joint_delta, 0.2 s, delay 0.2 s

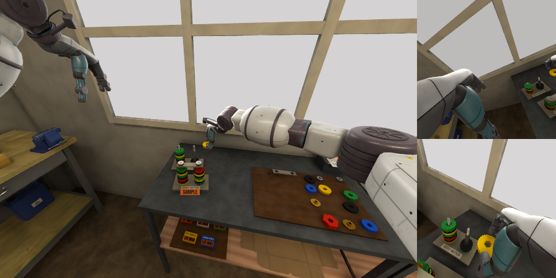R joints 103 21 -94 75 69 -48 58, 882 87 193, -6 29 -96, 98 18 -1, 29, tips 24 24 136, 25 92 137, 9 56 79. L joints 93 63 -36 102 66 -104 34, 669 461 530, 0 0 -100, -99 -17 0, 119, tips 22 14 152, 30 -130 154, 6 -130 154. Torso joints 524. Base. Camera 172 9 662, 85 9 -52, 10 -99 0

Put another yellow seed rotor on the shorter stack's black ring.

R482421509369549530398485t500511498i501489497m500500501 L499500500502501500502500 B500500500
